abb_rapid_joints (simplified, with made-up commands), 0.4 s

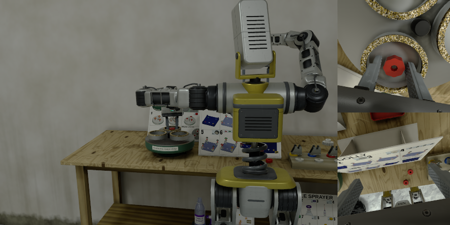R joints 137 6 -125 65 -37 90 -136, 478 -42 382, 1 0 -100, 0 -100 0, 110. L joints 80 65 -84 85 86 -87 -142, 467 407 120, 0 0 -100, -31 95 0, 40. Torso joints 451. Base. Camera -1278 116 594, 96 17 -21, 17 -99 -3
T_ROB_R: MoveAbsJ [136.9,5.5,-125.2,65.1,-37.0,89.6,-135.8], v10, fine, tool0;
T_ROB_R: g_MoveTo 110.0;
T_ROB_L: MoveAbsJ [80.4,65.4,-83.6,85.4,86.0,-87.5,-142.1], v10, fine, tool0;
T_ROB_L: g_MoveTo 40.1;
Set_torso [451.3];
Set_base [0.0,0.0,0.0];

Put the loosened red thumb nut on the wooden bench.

T_ROB_L: MoveAbsJ [80.3,65.4,-83.5,85.3,86.0,-87.5,-148.3], v10, fine, tool0;
